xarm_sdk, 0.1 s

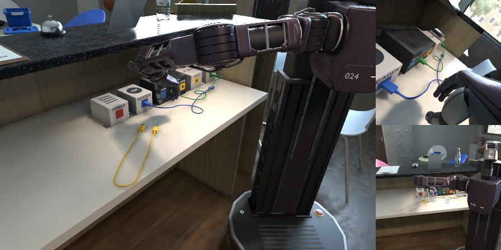R -52 -554 844, -11 -4 -99, -78 63 6, 27, tips 13 20 104, 18 59 105, 4 59 105, -11 59 102, -23 61 92. Base. Camera 830 -510 1257, -86 4 -51, 2 100 4
arm.set_servo_cartesian([-51.7, -554.0, 843.5, 176.5, -6.0, -128.6])
arm.set_gripper_position(282)
arm.move_thumb(12.7, 19.7, 104.2)
arm.move_index(17.6, 58.9, 105.0)
arm.move_middle(3.7, 59.2, 105.0)
arm.move_ring(-10.6, 59.1, 102.0)
arm.move_little(-22.9, 61.0, 92.1)
base.move(0.0, 0.0, 0.0)

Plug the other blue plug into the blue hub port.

arm.set_servo_cartesian([-51.0, -554.6, 843.4, 176.5, -5.9, -128.7])
arm.set_gripper_position(289)
arm.move_thumb(12.7, 19.6, 104.5)
arm.move_index(17.7, 59.0, 105.0)
arm.move_middle(3.8, 59.3, 104.6)
arm.move_ring(-10.9, 59.8, 102.5)
arm.move_little(-22.8, 61.2, 92.1)
base.move(-2.6, 2.5, 0.0)
